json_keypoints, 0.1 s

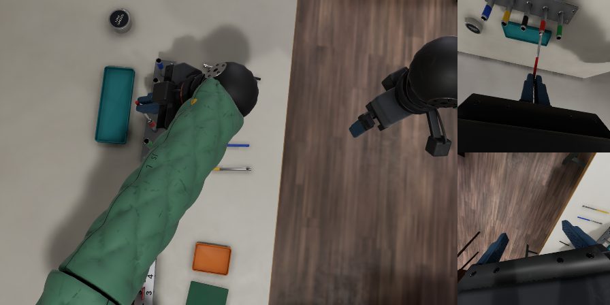R 717 -303 247, 0 0 -100, 0 100 0, 110. L 940 64 209, 42 61 -67, -82 57 0, 5. Camera 675 36 967, 15 -9 -98, -46 -89 1
{"right": {"points": [717.4, -302.5, 366.9, 717.2, -367.5, 246.9, 717.1, -237.5, 246.9]}, "left": {"points": [889.2, -10.0, 288.6, 929.9, 70.7, 208.7, 950.2, 56.7, 208.7]}}

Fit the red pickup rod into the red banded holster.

{"right": {"points": [717.3, -302.4, 366.9, 717.2, -367.5, 246.9, 717.1, -237.5, 246.8]}, "left": {"points": [888.9, -10.0, 282.9, 931.5, 69.3, 202.9, 948.1, 57.9, 202.9]}}
